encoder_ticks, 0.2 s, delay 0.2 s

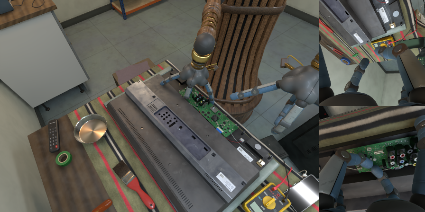R joints 19 -4 -13 102 -8 -90 6, 540 -320 32, 11 -14 -98, 97 -21 14, 2, tips 0 -10 163, 122 -2 174, 0 11 163, -141 0 162. L joints 14 50 -62 81 36 -83 20, 816 -59 282, 34 -19 -92, -80 46 -39, 25, tips 0 22 179, 146 0 158, 0 -23 179, -146 0 158. Torso joints 517. Camera 1117 -329 775, -55 -14 -83, -16 99 -6
2263,2001,1903,3206,1956,1024,2115,2,0,-10,163,122,-2,174,0,11,163,-141,0,162,2205,2615,1342,2964,2458,1105,2271,25,0,22,179,146,0,158,0,-23,179,-146,0,158,517

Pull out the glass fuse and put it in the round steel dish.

2265,2000,1905,3211,1961,1021,2115,0,0,5,149,116,0,177,0,-10,144,-133,0,167,2205,2614,1342,2964,2458,1106,2271,25,0,22,178,145,0,158,0,-23,179,-145,0,158,518
